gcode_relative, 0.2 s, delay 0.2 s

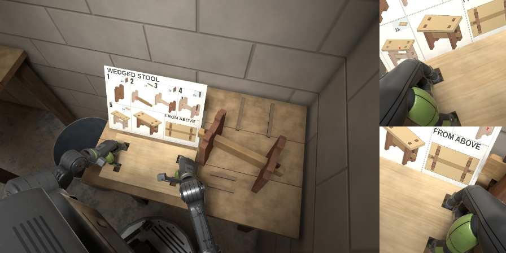R 380 103 50, -18 34 -92, 88 47 0, 35, tips 15 13 124, 15 80 126, 6 45 63, -10 42 56, -22 41 51. L 271 312 49, 18 -35 -92, -89 -46 0, 35, tips 15 -12 124, 14 -80 125, 7 -45 63, -10 -42 56, -22 -42 51. Base. Camera 203 -159 1036, 33 32 -89, 67 -74 -2

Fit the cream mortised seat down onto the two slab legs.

T1 G91 G1 X3.3 Y7.9 Z29.6 A-0.1 B0.1 C-2.1 S19.6
T2 G91 G1 X12.7 Y12.8 Z30.0 A0.4 B-0.1 C-2.3 S19.8
